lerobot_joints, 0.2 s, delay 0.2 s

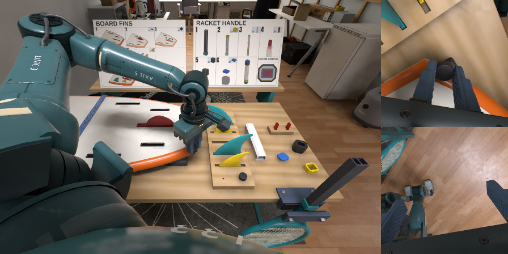R joints -21 124 28 90 122 -92 15, 424 -416 326, 0 0 -100, 0 -100 0, 110. L joints 113 62 -124 125 -89 72 144, 364 258 103, 0 -1 -100, -100 10 -1, 23. Torso joints 372. Base. Head 39 43. Camera 94 52 505, 57 46 -68, 63 -78 0
{"right_j1.pos": -20.7, "right_j2.pos": 124.3, "right_j3.pos": 27.6, "right_j4.pos": 90.4, "right_j5.pos": 121.9, "right_j6.pos": -92.3, "right_j7.pos": 15.4, "right_grip.pos": 100, "left_j1.pos": 113.3, "left_j2.pos": 62.5, "left_j3.pos": -124.4, "left_j4.pos": 125.2, "left_j5.pos": -89.1, "left_j6.pos": 72.4, "left_j7.pos": 143.9, "left_grip.pos": 21, "t1.pos": 372.2, "forward.pos": 0.0, "left.pos": 0.0, "turn_left.pos": 0.0, "pan.pos": 39.1, "tilt.pos": 43.0}

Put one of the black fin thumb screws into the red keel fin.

{"right_j1.pos": -20.7, "right_j2.pos": 124.4, "right_j3.pos": 27.6, "right_j4.pos": 90.3, "right_j5.pos": 121.9, "right_j6.pos": -92.3, "right_j7.pos": 15.4, "right_grip.pos": 100, "left_j1.pos": 118.4, "left_j2.pos": 80.5, "left_j3.pos": -123.7, "left_j4.pos": 122.2, "left_j5.pos": -89.1, "left_j6.pos": 82.9, "left_j7.pos": 150.1, "left_grip.pos": 11, "t1.pos": 372.4, "forward.pos": -0.1, "left.pos": -0.1, "turn_left.pos": 0.0, "pan.pos": 39.1, "tilt.pos": 43.0}
